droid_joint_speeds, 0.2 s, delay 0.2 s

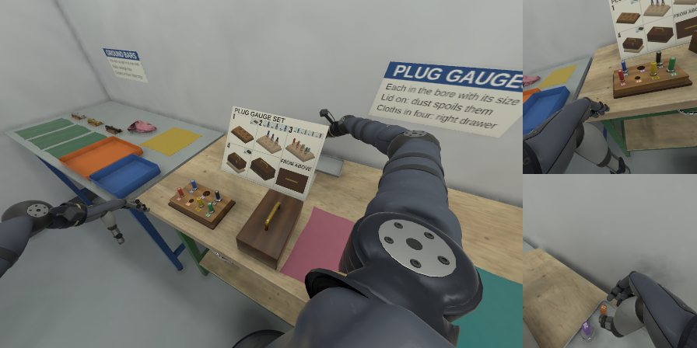R joints 84 82 -103 48 130 -31 10, 529 -747 988, 43 33 -84, 62 -78 0, 14, tips 15 26 124, 15 67 125, 6 43 74, -10 40 66, -21 39 59. L joints 69 24 -71 61 99 -59 -20, 638 48 944, -24 -23 -94, -62 78 -3, 96, tips 15 12 123, 21 -106 124, 4 -106 125, -13 -107 122, -28 -104 102. Torso joints 732. Base. Head -41 41. Camera 114 -56 1451, 56 -50 -66, -66 -75 0

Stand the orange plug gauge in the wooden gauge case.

[-0.03, -0.09, 0.02, -0.10, 0.03, -0.01, -0.02, 0.85, 0.000, 0.000, 0.000, 0.000, 0.000, 0.000, 0.000, 0.000, 0.000, 0.000, 0.000, 0.000, 0.000, 0.000, 0.000, 0.00, 0.00, 0.00, -0.01, 0.00, 0.00, 0.00, 0.00, 0.000, 0.000, 0.000, 0.000, 0.000, 0.000, 0.000, 0.000, 0.000, 0.000, 0.000, 0.000, 0.000, 0.000, 0.000, 0.000, 0.000, 0.000, 0.00, 0.00, 0.00]
